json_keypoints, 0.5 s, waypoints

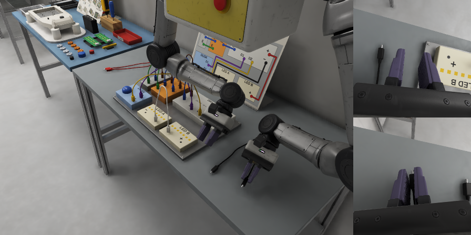R -32 -174 53, -81 -17 -56, -32 93 19, 11. L -39 6 83, -74 -7 -67, -9 100 0, 26. Base. Camera -530 -473 714, 48 62 -62, 78 -62 -1
{"right": {"points": [64.8, -154.0, 120.2, -27.5, -188.6, 50.0, -37.4, -160.0, 55.7]}, "left": {"points": [50.0, 14.7, 163.5, -41.2, 28.9, 83.4, -36.8, -16.7, 83.5]}, "base": [0.0, 0.0, 0.000]}

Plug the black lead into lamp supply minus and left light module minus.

{"right": {"points": [73.6, -177.0, 127.4, -14.1, -212.0, 52.6, -22.9, -194.8, 57.6]}, "left": {"points": [52.5, 3.4, 132.2, -44.4, 13.8, 58.5, -38.5, -31.6, 58.5]}}
